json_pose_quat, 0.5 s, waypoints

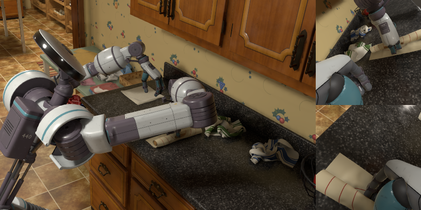R 679 -107 941, 0 -55 -83, 3 83 -55, 32, tips 21 31 154, 30 82 155, 6 83 154. L 750 192 1037, 0 0 -100, -42 91 0, 45, tips 21 -26 153, 30 -91 155, 6 -91 154. Base. Camera -399 -1274 1957, 56 68 -47, 79 -61 6
{"right": {"position": [0.679, -0.107, 0.941], "rotation": [0.004, 0.015, 0.957, -0.289], "gripper": 0.032, "thumb": [0.021, 0.031, 0.154], "index": [0.030, 0.082, 0.155], "middle": [0.006, 0.083, 0.154]}, "left": {"position": [0.750, 0.192, 1.037], "rotation": [0.001, 0.217, -0.976, 0.000], "gripper": 0.045, "thumb": [0.021, -0.026, 0.153], "index": [0.030, -0.091, 0.155], "middle": [0.006, -0.091, 0.154]}, "base": [0.000, 0.000, 0.000]}

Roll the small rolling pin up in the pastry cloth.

{"right": {"position": [0.679, -0.107, 0.937], "rotation": [0.001, 0.013, 0.956, -0.294], "gripper": 0.044, "thumb": [0.021, 0.028, 0.153], "index": [0.030, 0.097, 0.155], "middle": [0.006, 0.094, 0.155]}, "left": {"position": [0.751, 0.192, 1.036], "rotation": [0.002, 0.216, -0.976, -0.001], "thumb": [0.021, -0.025, 0.153]}}
